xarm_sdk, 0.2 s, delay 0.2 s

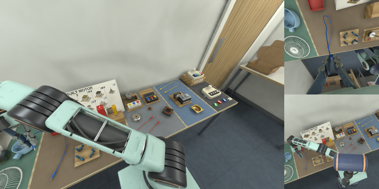R 376 512 265, -32 0 -95, 7 -100 -3, 10. Base. Camera -5 101 758, 65 -30 -70, -41 -91 0
arm.set_servo_cartesian([375.9, 511.5, 264.8, -178.4, 18.3, 4.6])
arm.set_gripper_position(64)
base.move(0.0, 0.0, 0.0)

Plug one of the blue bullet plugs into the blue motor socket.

arm.set_servo_cartesian([347.2, 513.3, 397.0, -178.9, -3.3, 33.6])
arm.set_gripper_position(0)
